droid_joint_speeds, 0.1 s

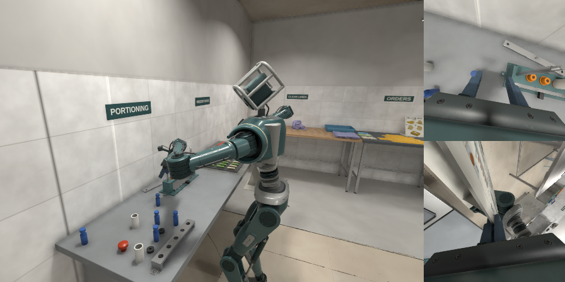R joints 58 121 -87 119 -51 92 -92, 108 -409 187, -40 61 -68, -87 -1 50, 2. L joints 75 53 -82 115 52 -77 -113, 512 214 172, 51 2 -86, 4 -100 0, 52. Torso joints 426. Base. Camera -145 1074 638, 38 -89 -25, -92 -39 1

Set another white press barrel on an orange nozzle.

[0.00, -0.01, 0.00, 0.00, 0.00, 0.00, 0.00, 1.00, -0.11, 0.36, 0.06, -0.21, 0.03, 0.00, 0.18, 0.53, 0.000, 0.000, 0.000, 0.00]
